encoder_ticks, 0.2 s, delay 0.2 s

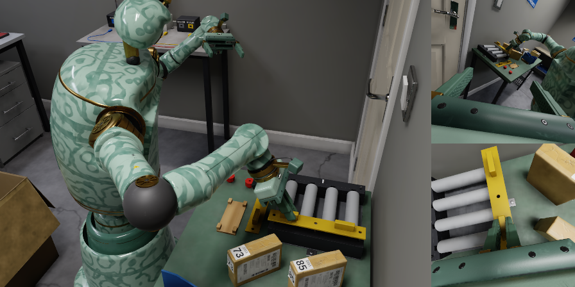R joints 136 70 -121 128 -141 91 54, 526 -347 95, 47 -18 -86, -35 -94 1, 11. L joints 8 57 40 115 -72 99 -70, 409 331 237, 25 -95 -17, -95 -28 17, 110. Torso joints 182. Base. Camera 358 -1017 760, 0 83 -56, 100 -3 -4
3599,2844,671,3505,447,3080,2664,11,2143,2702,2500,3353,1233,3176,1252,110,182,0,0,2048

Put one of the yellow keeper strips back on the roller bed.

3582,2845,668,3506,436,3064,2675,0,2143,2701,2499,3353,1233,3176,1252,110,182,0,0,2048
